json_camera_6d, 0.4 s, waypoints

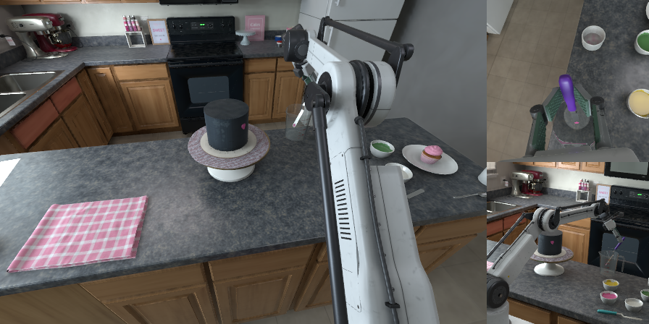R 310 -337 970, 51 42 75, 51 56 -65, 20. Base. Camera 614, 0 -76 -65
{"arm": {"position": [0.310, -0.337, 0.970], "rotation": [0.693, -0.717, -0.071, 0.512, 0.559, -0.653], "gripper": 0.020}, "base": [0.000, 0.000, 0.000]}

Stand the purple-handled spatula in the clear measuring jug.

{"arm": {"position": [0.310, -0.295, 1.005], "rotation": [0.724, -0.689, -0.019, 0.512, 0.556, -0.655], "gripper": 0.000}, "base": [0.000, 0.000, 0.000]}
